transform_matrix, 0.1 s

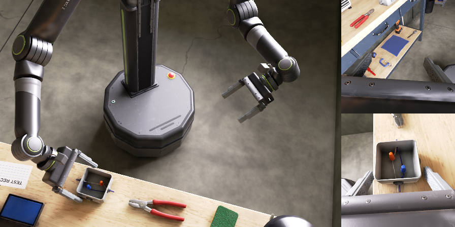R 528 -528 25, 53 48 -70, 68 -74 1, 105. L 547 0 80, -5 -87 -50, -95 19 -25, 110. Camera 948 -561 1117, -40 30 -87, 51 86 7
right matrix: 0.509 0.677 0.532 0.528 0.474 -0.736 0.483 -0.528 0.718 0.006 -0.696 0.025; gripper: 0.105
left matrix: -0.310 -0.950 -0.045 0.547 -0.461 0.192 -0.866 0.000 0.831 -0.248 -0.497 0.080; gripper: 0.110

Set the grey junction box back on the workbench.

right matrix: 0.509 0.677 0.532 0.521 0.474 -0.736 0.483 -0.534 0.718 0.006 -0.696 0.040
